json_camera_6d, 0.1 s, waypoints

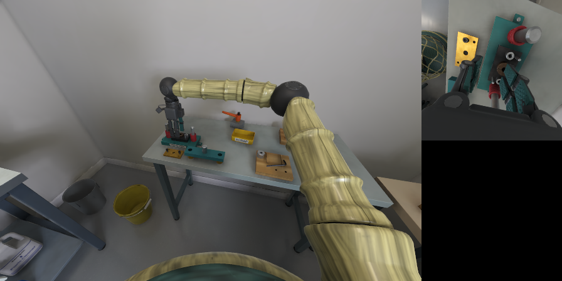R -183 -54 768, 0 79 61, 23 -59 77, 48. Camera 1385, 0 -79 -62
{"arm": {"position": [-0.183, -0.054, 0.768], "rotation": [-0.973, -0.141, 0.181, 0.230, -0.595, 0.771], "gripper": 0.048}}

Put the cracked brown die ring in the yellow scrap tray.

{"arm": {"position": [-0.178, -0.068, 0.793], "rotation": [-0.976, -0.132, 0.171, 0.216, -0.604, 0.767], "gripper": 0.048}}
